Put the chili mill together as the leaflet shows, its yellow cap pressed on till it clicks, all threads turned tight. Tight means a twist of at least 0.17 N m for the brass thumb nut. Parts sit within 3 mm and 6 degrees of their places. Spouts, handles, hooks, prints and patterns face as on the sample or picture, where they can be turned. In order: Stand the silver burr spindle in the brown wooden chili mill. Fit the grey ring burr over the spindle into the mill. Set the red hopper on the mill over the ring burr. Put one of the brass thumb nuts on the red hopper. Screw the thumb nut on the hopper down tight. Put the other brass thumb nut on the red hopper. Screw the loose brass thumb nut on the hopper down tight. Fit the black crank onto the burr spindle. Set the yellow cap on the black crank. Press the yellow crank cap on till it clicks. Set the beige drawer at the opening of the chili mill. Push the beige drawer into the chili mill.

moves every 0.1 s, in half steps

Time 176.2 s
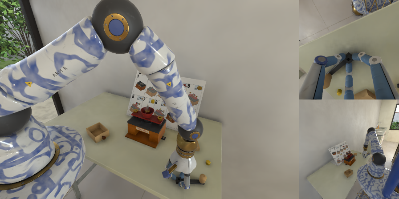C528 R537628331500600501480499598020t500481645i515508644m485509644e488499324

Rt500513494i484492491m517490490
R500496500
R500484500
R500468502
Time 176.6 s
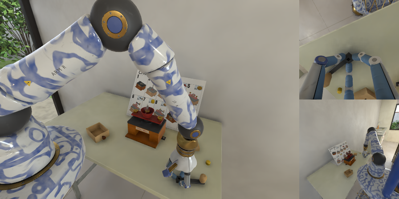C528 R537625331500600501480499598020t500481645i515508644m485509645e488498324

R495446511500502500500
R489432525500506500500
R478428544500508498500
R470430561500510498500
